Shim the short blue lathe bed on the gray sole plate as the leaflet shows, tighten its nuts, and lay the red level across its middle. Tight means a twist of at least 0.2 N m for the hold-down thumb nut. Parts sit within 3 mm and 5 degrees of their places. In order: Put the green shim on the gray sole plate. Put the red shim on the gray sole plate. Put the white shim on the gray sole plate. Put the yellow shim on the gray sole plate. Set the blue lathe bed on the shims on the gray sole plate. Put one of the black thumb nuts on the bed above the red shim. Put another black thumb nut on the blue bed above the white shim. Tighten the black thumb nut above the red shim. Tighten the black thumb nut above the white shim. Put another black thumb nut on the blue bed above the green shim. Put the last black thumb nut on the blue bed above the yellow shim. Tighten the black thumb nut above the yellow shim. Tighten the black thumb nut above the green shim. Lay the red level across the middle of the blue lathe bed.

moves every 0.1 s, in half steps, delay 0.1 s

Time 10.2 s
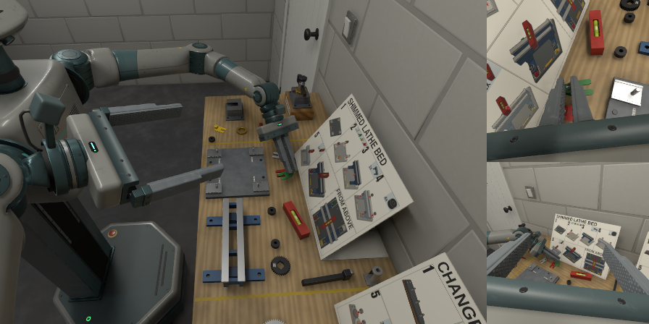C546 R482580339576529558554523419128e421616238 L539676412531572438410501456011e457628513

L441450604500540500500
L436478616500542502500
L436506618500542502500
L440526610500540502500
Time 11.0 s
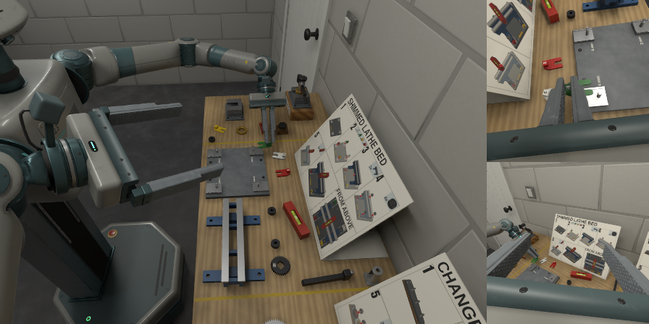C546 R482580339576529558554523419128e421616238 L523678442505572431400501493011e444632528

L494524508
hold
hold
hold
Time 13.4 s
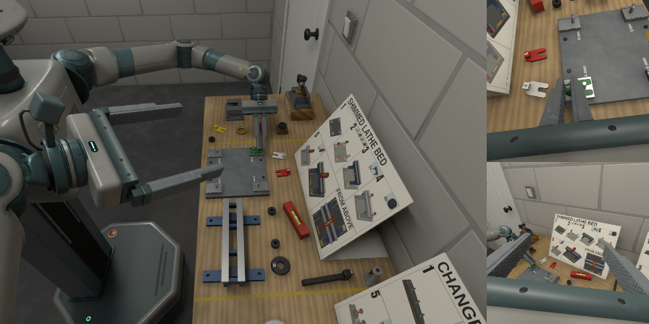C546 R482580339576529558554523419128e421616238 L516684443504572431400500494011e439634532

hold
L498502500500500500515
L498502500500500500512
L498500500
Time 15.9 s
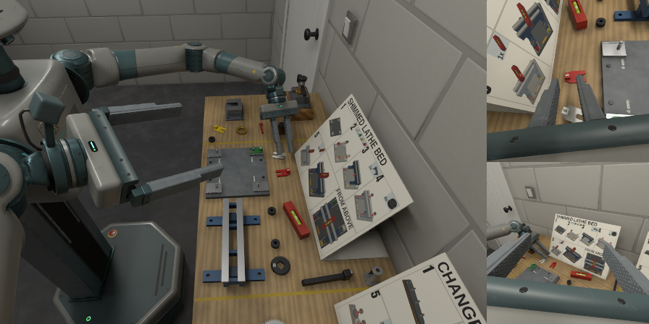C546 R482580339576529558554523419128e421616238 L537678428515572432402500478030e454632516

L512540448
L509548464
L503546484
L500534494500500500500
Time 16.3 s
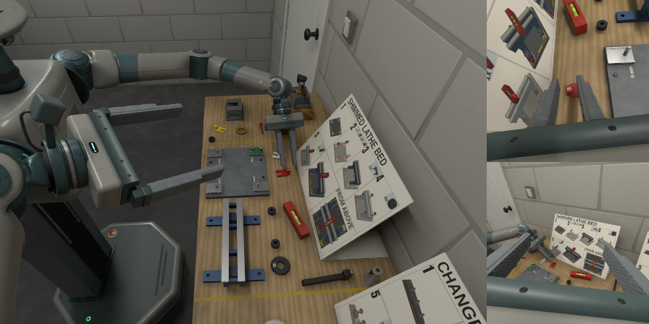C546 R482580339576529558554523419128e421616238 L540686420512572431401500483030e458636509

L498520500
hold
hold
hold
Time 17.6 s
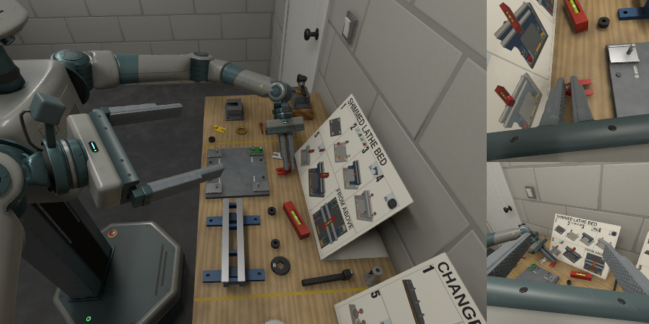C546 R482580339576529558554523419128e421616238 L540683419511572431401500485011e458635508

L466400503500556500500
L452402506500568500500
L436416510500574500500
L424428515500578500500
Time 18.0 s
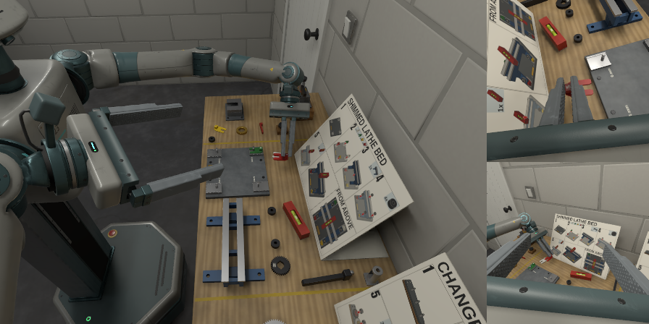C546 R482580339576529558554523419128e421616238 L533667420486572432402501520011e464626500

L415444517500578500500
L411458519500580502500
L409472523502580502500
L409480525502580502500e520468447
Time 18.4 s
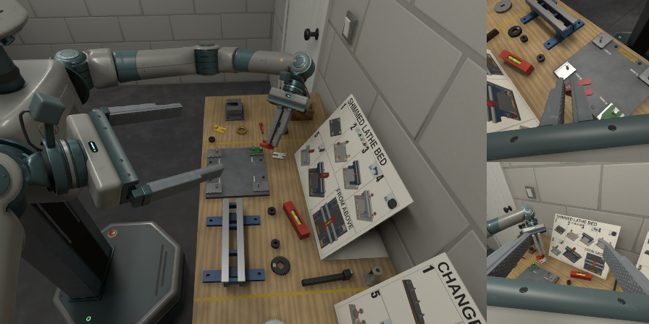C546 R482580339576529558554523419128e421616238 L519659423458572445421501562011e469620491

L411488527502580500500e519454457
L413492527500580500500e515442465
Re504504502 L415496529500578502500e511440468
L419496531500578502500e509432468
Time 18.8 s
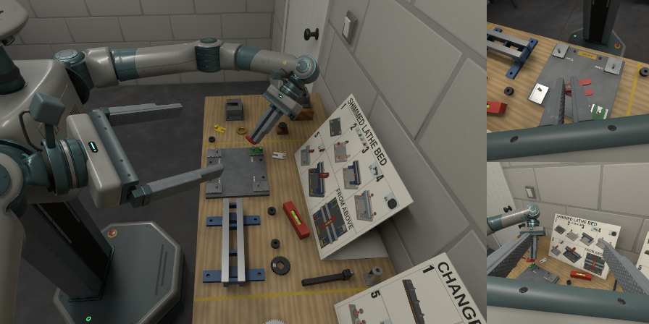C546 R482580339576529558554523419128e421616238 L505658427438572470457501590011e471612487

L421498531502578502500e505426468
L425498531502578500500e503428470
L425498531502578500500e501436474
L427498530500578500500e499444478
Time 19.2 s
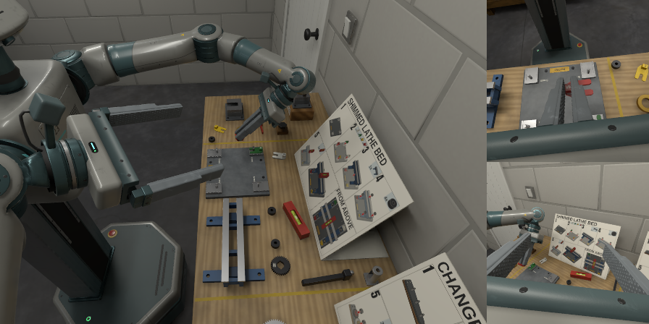C546 R482580339576529558554523419128e421617238 L492658432431572502502500600011e471600483

L429500530500578502500e495434474
L431500530500578502500e493422468
L433502530500578500500e491428474
L431504528500578500500e493452482
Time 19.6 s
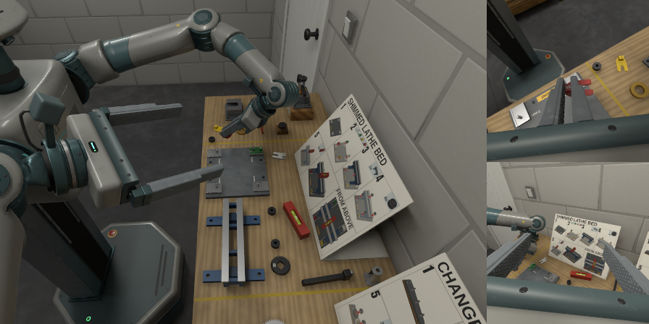C546 R482580339576529558554523419128e421616238 L480658437439572533547500588011e470587479

L431510528500576500500e496476492
L433518526500576502500e498486492
L437530524500576502500e500490490
L441542522500576500500e499476472
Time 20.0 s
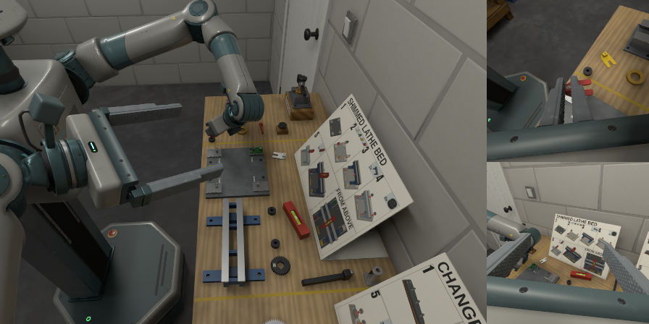C546 R482580339576529558554523419128e421617238 L469662441460572557581500558011e469583478

L451558518500574500500e505488462
L462570515500570500500e511508460
L478574509500560502500e515530467
L492570506498548502500
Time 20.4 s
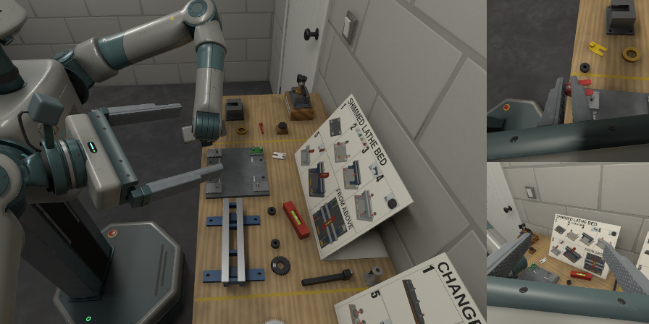C546 R481580339576529558554523419128e421616238 L462673444487571569598499519011e470583472

L498556504498530500500
L500542502498516500500
L498524500
hold
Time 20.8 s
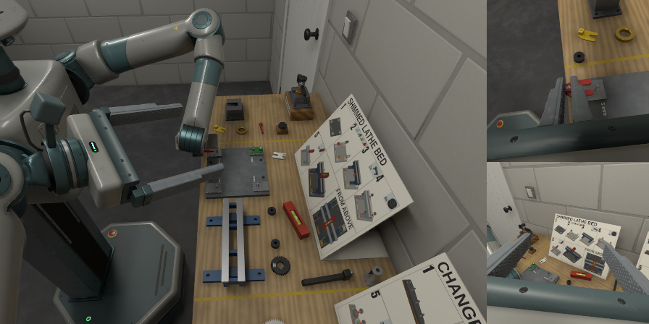C546 R482580339576529558554523419128e422617238 L462681444496572570600500505011e472588469

L498502502
hold
hold
hold
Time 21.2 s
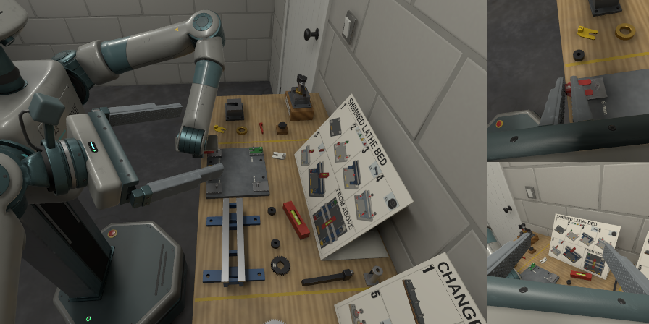C546 R482580339576529558554523419128e422617238 L462682444496572569600500505011e472589469

L504506504
L508514506500498498500
L512516506
L514512506
L514504502
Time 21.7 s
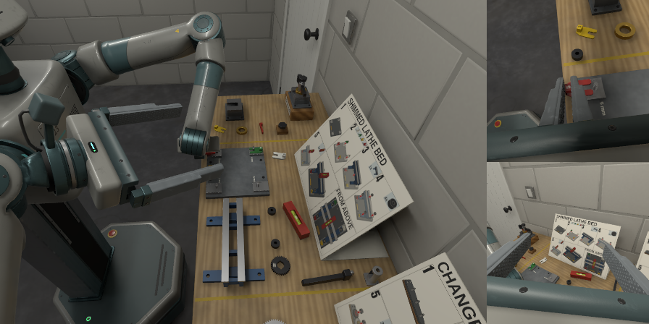C546 R482580339576529558554523419128e422617238 L464684445496572569600500507011e472590470

L514500500
L514500498
L514500498
L510500500
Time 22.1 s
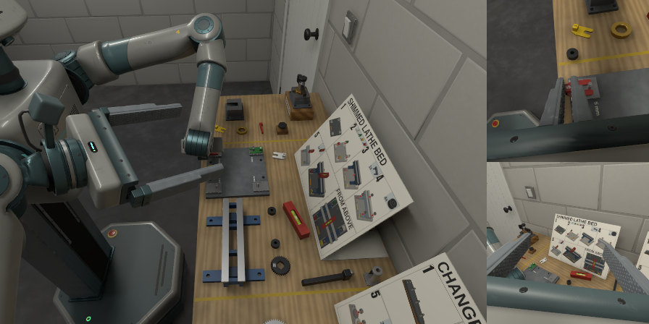C546 R482580339576529558554523419128e422617238 L467684444496572569600499506011e472591470

L508500502
hold
L502500504
hold
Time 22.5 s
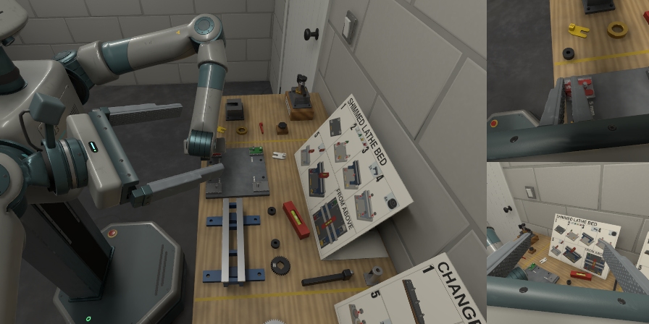C546 R482580339576529558554523419128e422617238 L468685444496572569600499506011e472591470

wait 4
L498500502
hold
hold
R505510518498498500460 L498500504500500500514
R515526534498496500460 L498498504500500500512
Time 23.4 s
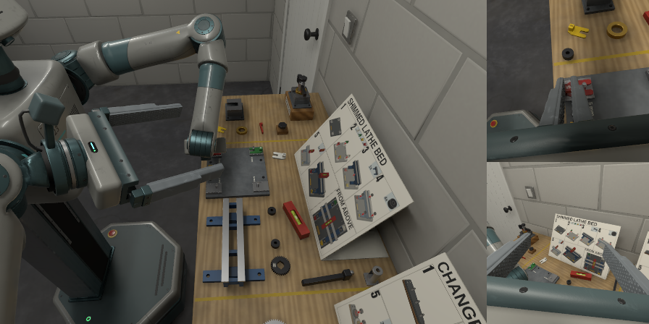C546 R482580339576529558554523419121e422617239 L468685445496572570600499506025e472591470

R530550559496492502460 L502482506
R541568579494488504476 L508462510498498500500
R547582594490484504500 L517444517498484500500
R550588604488482504500 L525436525500468500500e485462535
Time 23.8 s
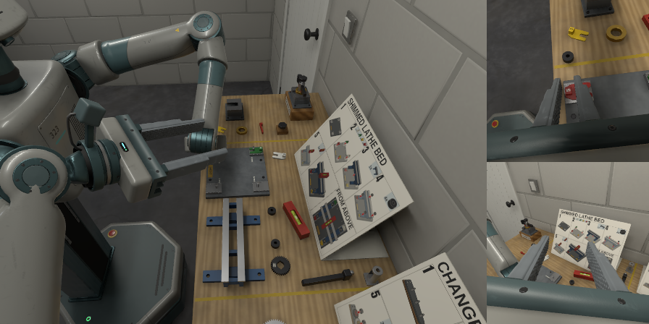C546 R488590351571533562558521422066e433623245 L469680446494572569600500509023e471588473

R552592606488480504500 L527442531500448500500e485470539
R552594606486478504500 L527452531500434500500
R550594604486478504500 L523464529500426500500
R550592604486476504500 L523472525500424500500
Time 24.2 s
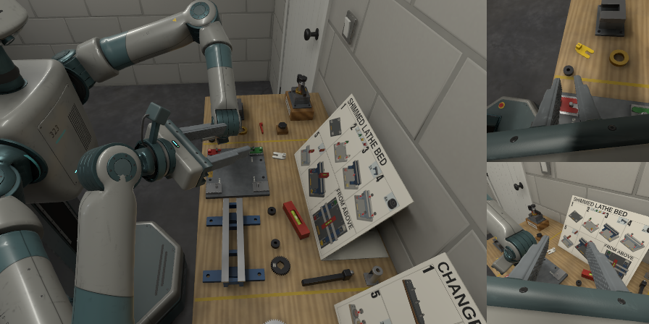C546 R498607369562540568567517428066e447633258 L474671451471572563591500542023e469584480

R550592604486476502500e557550576 L523478523500424500500e493512538
R551592602484476503500 L523480521500422500500e493514536
R549592602484476503500 L523482519502422500500e491514536
R551592602484476503500 L523484517502424500500e491520538
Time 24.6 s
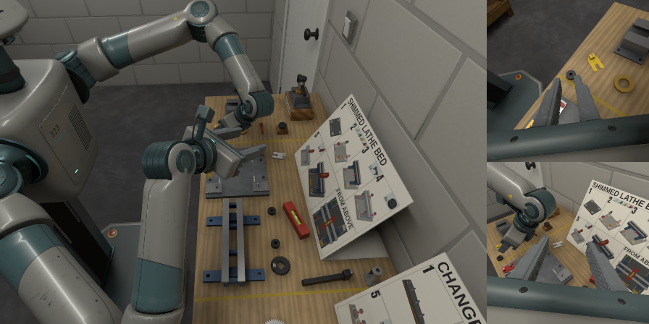C546 R507623386551547572577513437066e457640271 L479668454445572543562500579023e467586487

R549594602484474503500 L525488517500424498500e489520542
R551592600484474501500 L527488515500424498500e487516542
R551592600484476501500 L529488515500424498500
R551592598484476499500 L528488513500424500500
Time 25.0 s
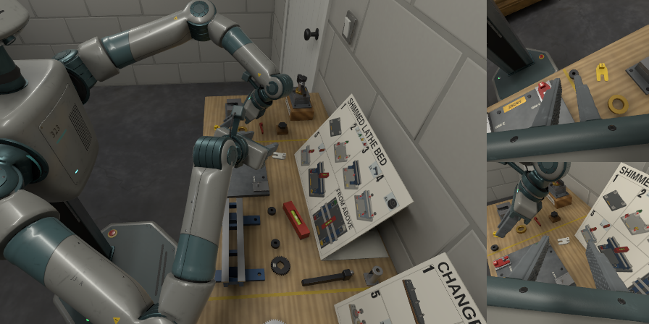C546 R516639404539555574586509449066e464646286 L484666457432572515521500598023e465588495

R551592598486478498500 L528488511500424500500
R553592598486478498500 L530488511500424500500e478514551
R553592598486478498500 L532488511500422500500e476510553
R555590598486480498500 L534488511500422500500e470504555
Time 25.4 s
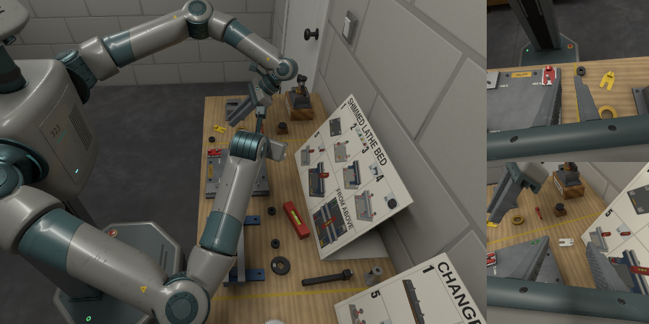C546 R525656421528561574592504461066e471649303 L489664459433572484476500597023e460590505

R553590594488482496500 L538488511500422498500
R551586590490484496500 L540488513500424498500
R545576577492488496500 L541488515500424498500
R536564561494492498500 L541488515500424500500
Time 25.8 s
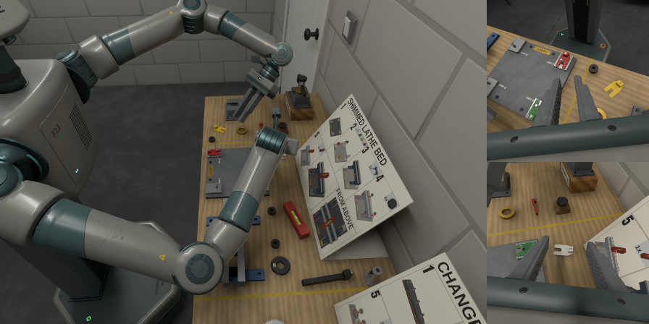C546 R534671437521566572596501472066e474651321 L496663461447573456435500576023e453590516

R527546541 L543488517500422500500e444514572
R519530525 L547486516500422500500
R510514512500500498500 L549486520500422498500
L551486522500424498500
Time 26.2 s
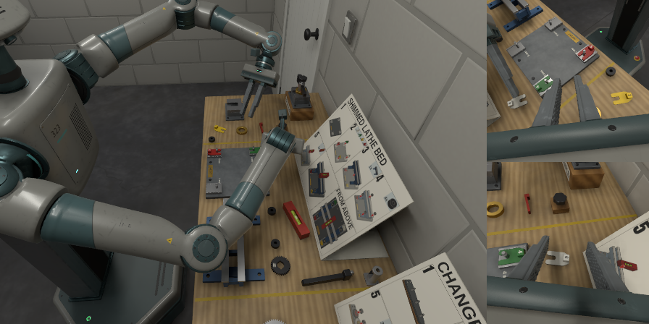C546 R538678443519567571596500473066e475652328 L505661464472573437408499539023e443591529

R500498498 L551488526500424500500
L555488528500424500500e442504550
L557488532500424500500
L557490534500426498500
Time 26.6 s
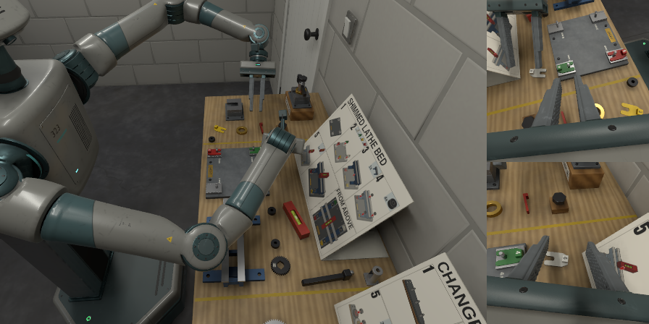C546 R538679443520567571596500474066e475652329 L514659469503573432400499495023e432591538

L553492534500436498500
L547494530500448498500e475504519
L537502527500466500500e492514508
L529506521
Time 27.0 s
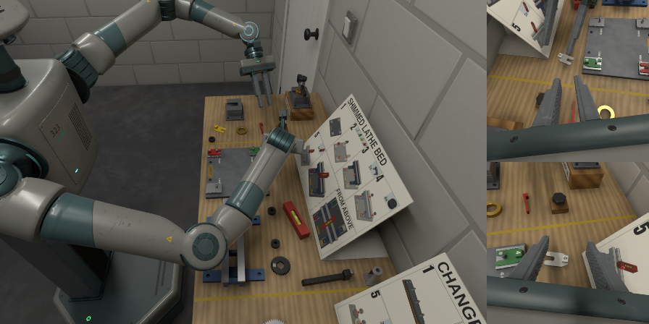C546 R538678443520567571596500473066e475652329 L523659475525573436407499463023e426590542

L516508513
hold
hold
hold
